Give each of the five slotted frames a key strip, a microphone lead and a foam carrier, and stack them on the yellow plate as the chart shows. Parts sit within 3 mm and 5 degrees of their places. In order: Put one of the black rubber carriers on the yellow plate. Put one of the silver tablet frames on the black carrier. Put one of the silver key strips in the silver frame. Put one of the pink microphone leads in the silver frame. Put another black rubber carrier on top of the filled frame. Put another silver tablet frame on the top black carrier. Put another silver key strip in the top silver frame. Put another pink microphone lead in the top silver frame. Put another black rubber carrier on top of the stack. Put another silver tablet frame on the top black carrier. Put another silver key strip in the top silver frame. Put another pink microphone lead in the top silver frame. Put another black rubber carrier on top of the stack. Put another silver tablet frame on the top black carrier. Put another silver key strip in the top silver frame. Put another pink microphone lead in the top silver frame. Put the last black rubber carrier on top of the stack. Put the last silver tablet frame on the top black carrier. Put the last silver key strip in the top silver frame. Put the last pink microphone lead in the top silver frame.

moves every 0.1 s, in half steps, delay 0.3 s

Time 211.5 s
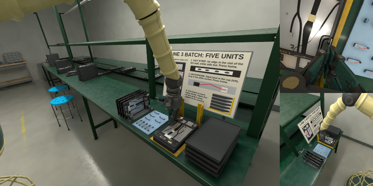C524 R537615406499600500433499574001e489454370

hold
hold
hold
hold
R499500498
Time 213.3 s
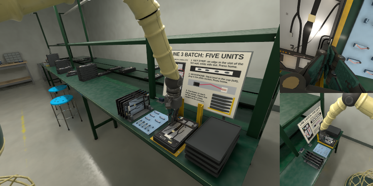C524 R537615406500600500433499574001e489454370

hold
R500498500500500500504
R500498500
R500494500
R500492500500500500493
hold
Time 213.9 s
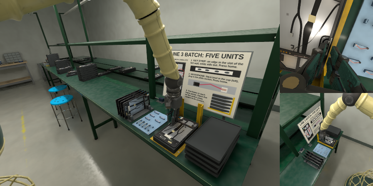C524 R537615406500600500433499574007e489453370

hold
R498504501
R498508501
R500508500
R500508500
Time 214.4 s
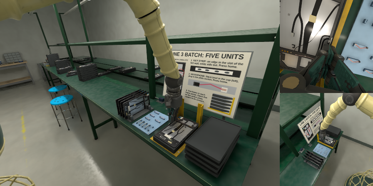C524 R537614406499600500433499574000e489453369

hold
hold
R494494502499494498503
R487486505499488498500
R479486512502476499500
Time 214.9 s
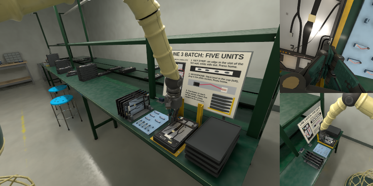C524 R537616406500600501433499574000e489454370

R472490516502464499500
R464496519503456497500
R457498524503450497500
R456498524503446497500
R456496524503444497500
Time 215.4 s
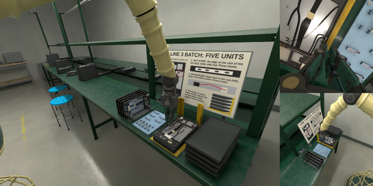C524 R532613408501600501419500558008e488451369

R457498522503444497500
R463498522503446497500
R466500518503446497500
R470498517505444496500
R471500514505444496500
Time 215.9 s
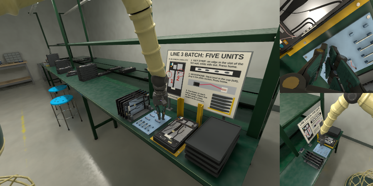C524 R521613414503600505401502511008e486448369

R473500514503446497500
R473502514503448497500
R476502515503448497500
R479504512504456499500
R486508507502464499500
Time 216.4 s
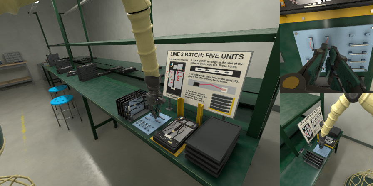C524 R513613419503600509408506461008e488448367

R492512503502474499500
R496514501501482497500
R498510501
R498504501500498500500
hold
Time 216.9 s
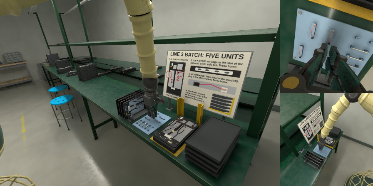C524 R509615421501599512427508432008e492450364

hold
hold
R500502500
R500506500
R501508497500498500500
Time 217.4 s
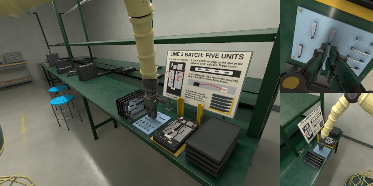C524 R509616421501599512428509431008e492451365

R501508497
R500508500
R498508501
R500508500
R500510500
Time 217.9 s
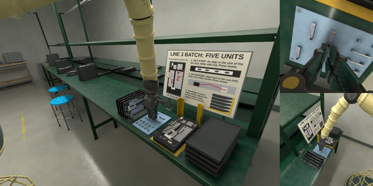C524 R510618421501599512429509430008e493452365

R500500500
hold
hold
hold
hold
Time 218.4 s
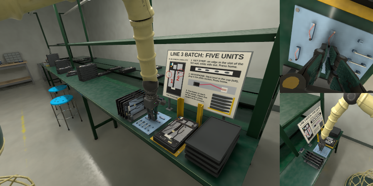C524 R510619421501599512429509430008e493454365

hold
hold
R498502501500500500503
R498502501500500500503
R498502501500500500503
R500502500500500500496
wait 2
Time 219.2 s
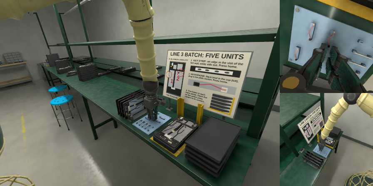C524 R509619421501599512429509430011e493454365

hold
hold
R507484495499500503497
R519464487498500505500
R543456472494500508500
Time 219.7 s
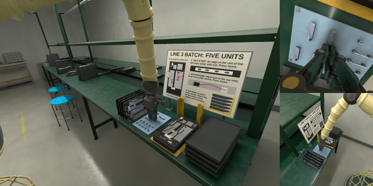C524 R510619421501599512429509430004e493454366

R564462458491500510500
R578478449492500507500
R581492448
R583500445499500503500
R583500447
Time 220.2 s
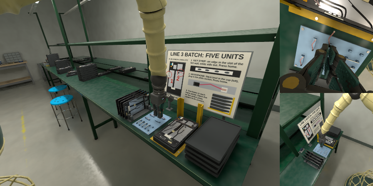C524 R518612415496600507429502430003e501450354

R581502448
R574506453
R553510464
R534510477
R516506490
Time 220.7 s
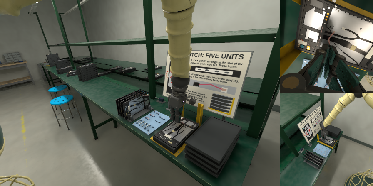C524 R542611399494600506429499430003e513455336

hold
R498500501499500498500
hold
hold
R498500501500502500500
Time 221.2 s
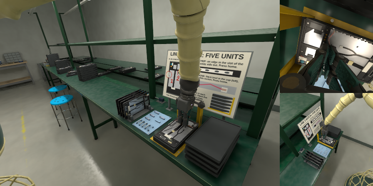C524 R549613395494600506429499430003e517458330

R496504501500504500500
R494506502
R494506502499502498500
R496506501
R497508499
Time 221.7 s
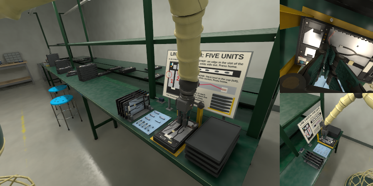C524 R548614395494600506427500431003e517458331

R499510498
R500500500
hold
R500500500
hold
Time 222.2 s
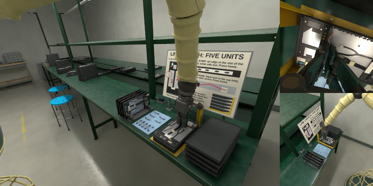C524 R548615395495600505427500432003e516459333

hold
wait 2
R498498501500500500503
hold
R500498500
R500494500
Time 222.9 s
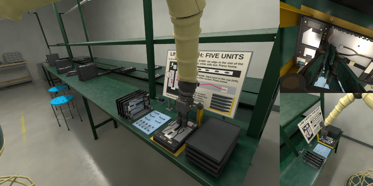C524 R548615395495600505427500432003e516459333

R500490500503502501500
R504490492506502504500
R507494483506502506500
R509500478506502506500
R510504480506502506500
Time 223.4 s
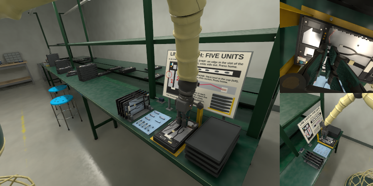C524 R548614395495600506427500432008e517458332

hold
R501500496503500501500
hold
hold
hold
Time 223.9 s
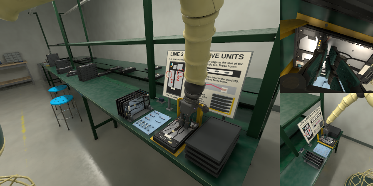C524 R550614391490599511426500433008e521461322

hold
hold
R498504501
R498508501
R500510500
R500510500
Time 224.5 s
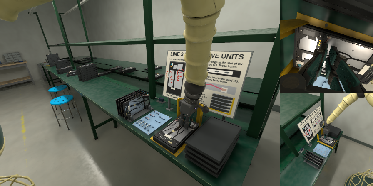C524 R550614391490599512426500433008e522461321

R500512500
R498514501
R500500500
hold
hold
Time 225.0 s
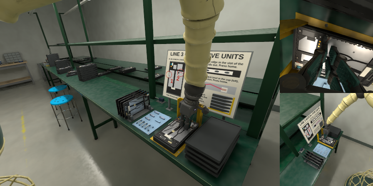C524 R550616391490599512426501433007e522462322

hold
hold
R498502501
hold
R497502499
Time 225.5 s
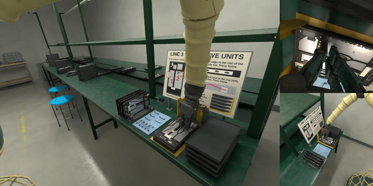C524 R550616391490599512426501433008e522462322

hold
hold
R498498501
R498492501
hold
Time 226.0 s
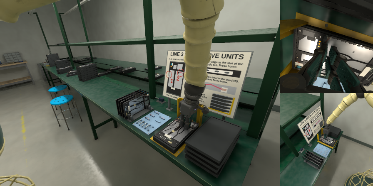C524 R550616391490599512426501433008e522462321

R500496500
hold
hold
hold
hold
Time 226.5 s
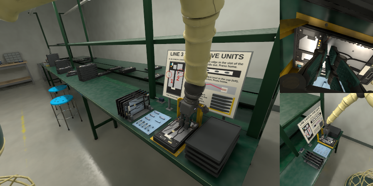C524 R550615391490599512426500433008e522461321

R498500501
R498504501
R500508500
R500510500
R497510499
R497514499
R497518499499500503500
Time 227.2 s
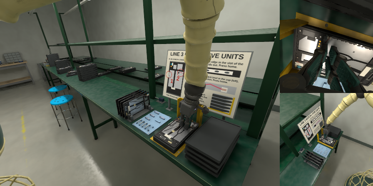C524 R550616391490599512426500433007e522462321

R500500500501500502500
hold
hold
R497502499
hold
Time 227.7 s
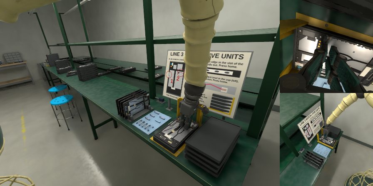C524 R550616391490599512426501433008e522462322

hold
hold
R497504499
hold
hold
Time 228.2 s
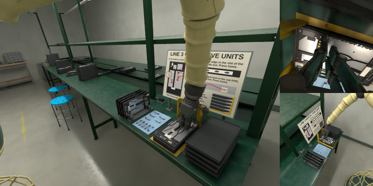C524 R550616391490599512426501433008e522462321

R497498499
R497492499
hold
hold
R501498502498500501500
hold
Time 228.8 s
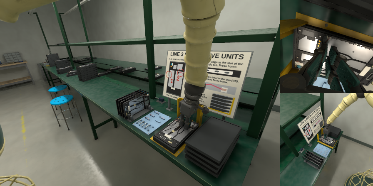C524 R550615391490599512426501433008e522461321

hold
hold
R501500497
R505500496
R503504497
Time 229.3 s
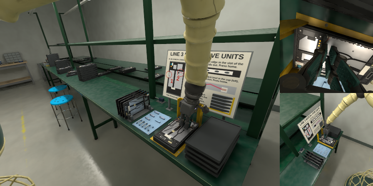C524 R550615391489599511426500433008e522461321

R500508500
R498510501
R498512501
R497516499
R498500501
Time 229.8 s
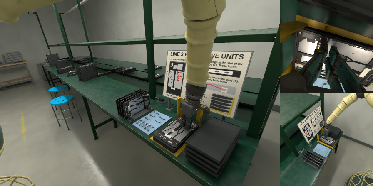C524 R551616390489599511426500433007e522462321

hold
hold
hold
hold
hold
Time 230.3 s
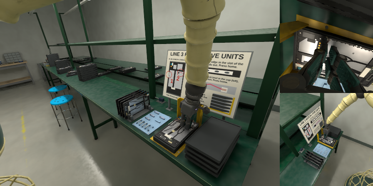C524 R551616390490599511426500433007e522462321

R502482493500506500500
R505462485500514500500
R512450479500528500500
R512452474499540498500
R509460478497552499500
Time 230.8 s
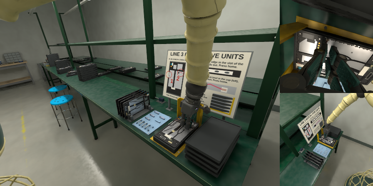C524 R551613389490599512424500436008e522461321

R505468483497562499500
R501472485495574498500
R500470483495584498500
R498466482495590498500
R500464481495592498500
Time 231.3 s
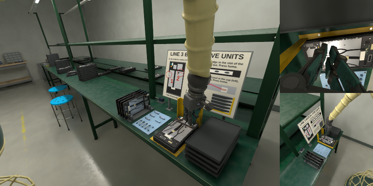C524 R554603384496599514405501470008e517447320

R503468478495594498500
R508474474494594500500
R514486467494594500500
R520496461494594502500
R523500458495594504500
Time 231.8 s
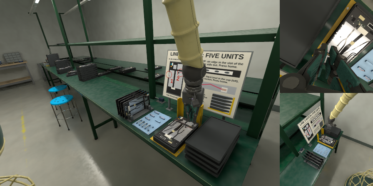C524 R554594378509599508419503558008e501433338

R526500459495594504500
R525500457495594504500
R523500458495594504500
R523500458495594504500
R523502458495594504500
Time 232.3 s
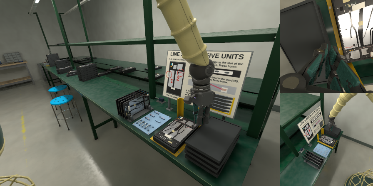C524 R560593367507600496493505600008e491434354

R525502462497594503500
R525502464499594503500
R526502465499594503500e511540513
R529502467501594504500e517540507
R529502469503594503500
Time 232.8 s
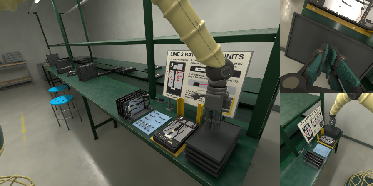C524 R567593357497600491572508568008e489444364

R529502469503594503500
R525502470503590503500
R524502472503584503500
R520502478501574502500
R515506482501564502500e509518497
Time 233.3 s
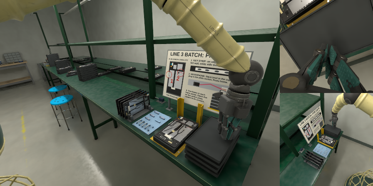C524 R575594348489599500599511488008e494454365

R509512490502552499500e506518500
R503516497502542499500
R500514500502530499500
R497510499500520500500
R497504499500510500500
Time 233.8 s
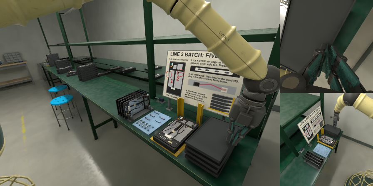C524 R579596344490599509574513434008e498459362

hold
hold
R500500500
R500506500501500497500
R498510501
R498510501
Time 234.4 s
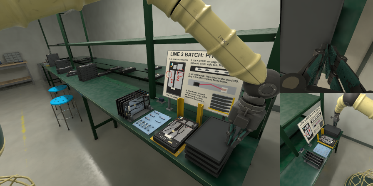C524 R579598343491599511565514425008e498460362

R499508503
R498508501
R498498501
hold
hold
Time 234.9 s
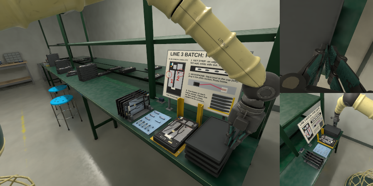C524 R579600343492599511565514425008e499461362

hold
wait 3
R500500500500500500492
hold
hold
R498500501
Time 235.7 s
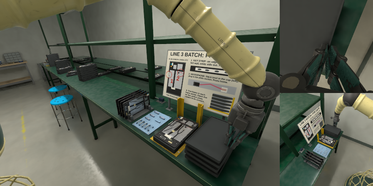C524 R579600343492599511565514425008e499461362

hold
R498492501
R498486501
hold
R500494500
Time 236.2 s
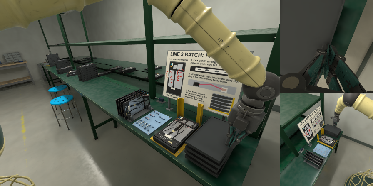C524 R579600343492599511565514425003e499461362

hold
hold
R490492495500492500500
R481488490500482500500
R479488495500470500500
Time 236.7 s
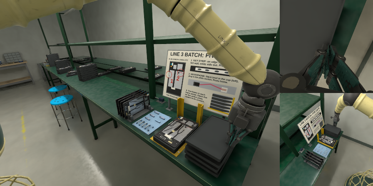C524 R579598343492599511565514425003e499460362

R480494503501460502500
R482498515499450503500
R485500524500446500500e489500512
R485498531500444500500e488500515
R485498529500444500500e489496510
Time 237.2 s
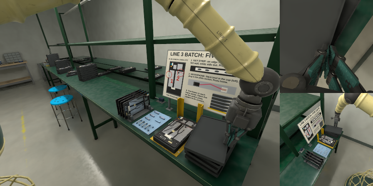C524 R575596343489599509582514444003e498456361

R487498528500446500500
R487498528500446500500
R485498531500444500500
R483498529500444500500
R476498534501444502500
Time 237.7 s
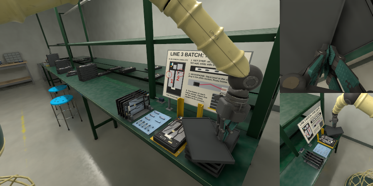C524 R571596350486599501599514492003e495455364

R472498540501446502500
R463498545500446500500
R456498549500444500500e465484527
R451498553500444500500e463484528
R453498553500446500500e466482523
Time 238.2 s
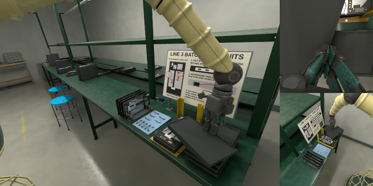C524 R566596360487599494589514542003e491452366

R452498551501446502500e467482520
R452498549501444502500
R450498545500444500500
R448498544502444499500
R444498541501444502500
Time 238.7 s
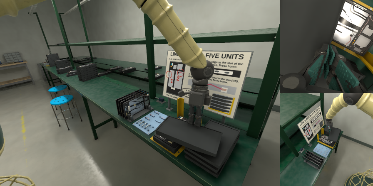C524 R553596373492599488556514582003e482448373

R446498538501446502500
R446500538500446500500
R446500538500444500500
R449498535500444500500
R456496530500446500500
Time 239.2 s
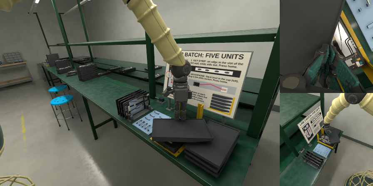C524 R541596384498599486513514598003e474441376

R461498527501446502500
R462504526501446502500
R471526525500454500500
R480550522500466500500
R491560516500482500500
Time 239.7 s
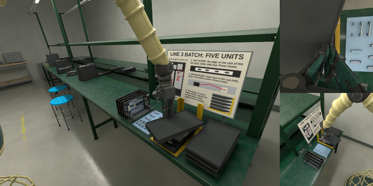C524 R527596393505599487457514589003e467436377

R501550508
R501528502
R497508499502500499500
hold
R500498500
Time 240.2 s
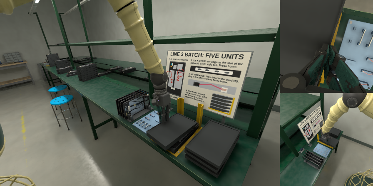C524 R524609398508599488439514578003e469444381

hold
R503500503
R507500508
R510500511
R510500511
